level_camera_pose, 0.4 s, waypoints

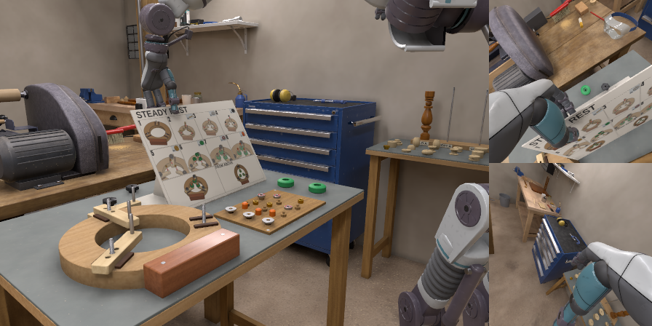R 532 -200 1516, 0 100 0, -5 0 100, 119, tips 21 -14 152, 30 130 154, 6 130 155. L -218 121 1109, 38 88 -29, 69 -48 -55, 24, tips 21 -35 153, 34 -79 154, 9 -79 155. Base. Camera 373, 0 24 97, 100 0 0
R633450629500600500495500600119t500500500i500500500m500500500 L445530527538588471569452445024t500500500i500500500m500500500 B500500500

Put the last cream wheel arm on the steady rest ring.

L445530527538588471569452445016t501496499i500503500m500503499
